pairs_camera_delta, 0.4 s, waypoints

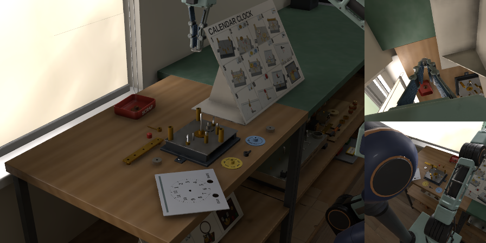R 47 -256 1575, -3 91 42, 82 27 -51, 12. Base. Camera 671, 0 -89 -46

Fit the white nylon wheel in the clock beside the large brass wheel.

position x=+0 y=+0 z=+0 rotation rx=+0.1 ry=+0.0 rz=+0.0 grip=-12 | base forward=-2 left=+42 turn_left=+0.0
